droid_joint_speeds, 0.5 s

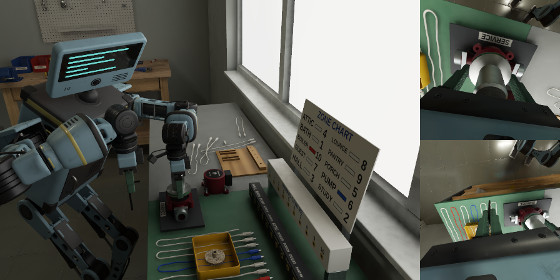R joints 139 54 -85 108 -74 105 -158, 468 -274 225, -1 0 -100, -57 82 0, 4. L joints 118 4 -82 82 86 -98 107, 503 -46 96, 0 0 -100, -49 87 0, 87. Torso joints 347. Base. Camera 997 -986 737, -33 85 -40, 94 35 -4

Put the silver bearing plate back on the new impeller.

[0.00, 0.00, 0.00, 0.00, 0.00, 0.00, 0.00, 1.00, -0.04, 0.00, -0.02, 0.01, -0.04, 0.03, 0.00, 0.32, 0.000, 0.000, 0.000, 0.000]
